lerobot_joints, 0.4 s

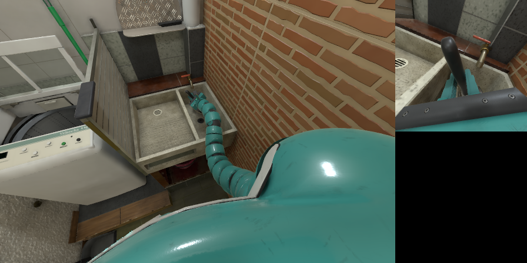R joints 30 9 -15 19 22 -15 -80, 858 -235 213, 94 18 -27, 30 -81 50, 20. Torso joints 734. Camera 151 -27 848, 53 -19 -83, -34 -94 0
{"j1.pos": 29.9, "j2.pos": 9.4, "j3.pos": -14.5, "j4.pos": 18.9, "j5.pos": 22.2, "j6.pos": -15.1, "j7.pos": -80.2, "grip.pos": 18, "t1.pos": 734.0}

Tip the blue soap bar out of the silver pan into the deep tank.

{"j1.pos": 26.3, "j2.pos": 8.8, "j3.pos": -13.3, "j4.pos": 19.8, "j5.pos": 21.3, "j6.pos": -15.1, "j7.pos": -84.4, "grip.pos": 0, "t1.pos": 734.1}
